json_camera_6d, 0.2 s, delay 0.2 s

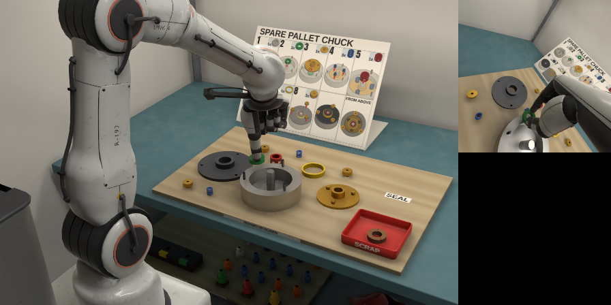R 67 -6 1376, 6 88 48, 5 -48 87, 3, tips 21 50 176, 23 83 178, 9 64 89, -14 61 80, -31 60 72. Base. Camera 776, -6 -87 -49
{"arm": {"position": [0.067, -0.006, 1.376], "rotation": [-0.997, 0.028, 0.078, 0.055, -0.482, 0.875], "gripper": 0.003, "thumb": [0.021, 0.050, 0.176], "index": [0.023, 0.083, 0.178], "middle": [0.009, 0.064, 0.089], "ring": [-0.014, 0.061, 0.080], "little": [-0.031, 0.060, 0.072]}, "base": [0.000, 0.000, 0.000]}

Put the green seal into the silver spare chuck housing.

{"arm": {"position": [0.069, -0.001, 1.378], "rotation": [-0.997, 0.024, 0.075, 0.054, -0.484, 0.873], "gripper": 0.000, "thumb": [0.022, 0.059, 0.174], "index": [0.024, 0.074, 0.175], "middle": [0.009, 0.063, 0.089], "ring": [-0.014, 0.061, 0.079], "little": [-0.030, 0.059, 0.073]}, "base": [0.000, 0.000, 0.000]}
